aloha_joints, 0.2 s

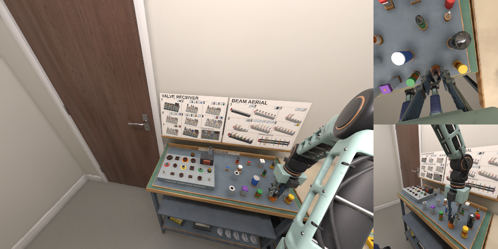R joints 34 35 4 109 -4 37 -27, 430 -235 67, -1 0 -100, -1 -100 0, 27. Torso joints 378. Base. Camera 8 151 714, 82 15 -55, 18 -98 0
[0.587, 0.603, 0.069, 1.908, -0.064, 0.640, -0.471, 0.20, 0.378, 0.000, 0.000, 0.000]

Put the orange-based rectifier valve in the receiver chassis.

[0.589, 0.572, 0.072, 1.906, -0.061, 0.674, -0.474, 0.16, 0.378, 0.000, 0.000, 0.000]
